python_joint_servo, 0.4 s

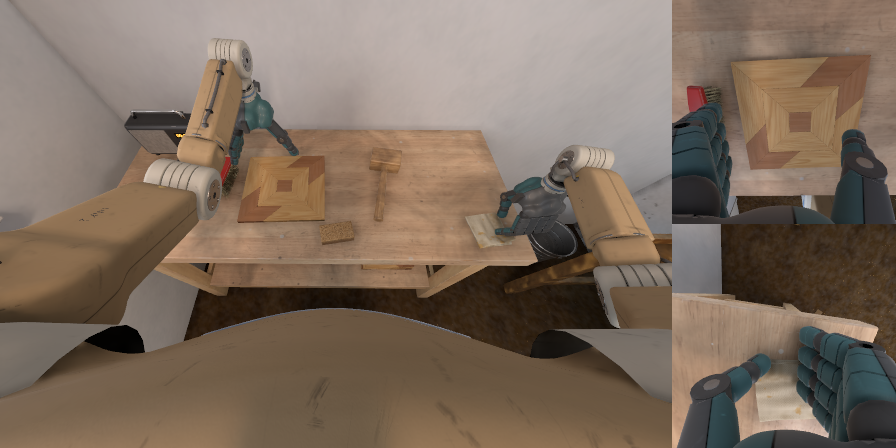R joints 17 45 65 -137 90 -20, 462 -582 909, -3 -1 -100, -99 -14 3, 37, tips 0 -32 180, 43 31 184, 14 31 184, -14 31 184, -43 31 184. L joints 50 13 59 15 -107 98, 653 241 1036, 0 0 -100, 0 -100 0, 156, tips 0 97 180, 43 -93 183, 14 -93 183, -14 -93 183, -43 -93 183. Torso joints 691. Camera 86 -2 1571, 48 1 -88, 1 -100 0
right.servo_j([0.305, 0.790, 1.133, -2.398, 1.571, -0.355])
right.gripper.move(0.037)
right.move_thumb(0.000, -0.032, 0.180)
right.move_index(0.043, 0.031, 0.184)
right.move_middle(0.014, 0.031, 0.184)
right.move_ring(-0.014, 0.031, 0.184)
right.move_little(-0.043, 0.031, 0.184)
left.servo_j([0.871, 0.233, 1.022, 0.267, -1.863, 1.705])
left.gripper.move(0.156)
left.move_thumb(0.000, 0.097, 0.180)
left.move_index(0.043, -0.093, 0.183)
left.move_middle(0.014, -0.093, 0.183)
left.move_ring(-0.014, -0.093, 0.183)
left.move_little(-0.043, -0.093, 0.183)
torso.move(0.691)

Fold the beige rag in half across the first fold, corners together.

right.servo_j([0.303, 0.787, 1.132, -2.401, 1.568, -0.355])
right.gripper.move(0.049)
right.move_thumb(0.000, -0.041, 0.180)
right.move_index(0.043, 0.033, 0.184)
right.move_middle(0.014, 0.033, 0.184)
right.move_ring(-0.014, 0.036, 0.184)
right.move_little(-0.043, 0.033, 0.184)
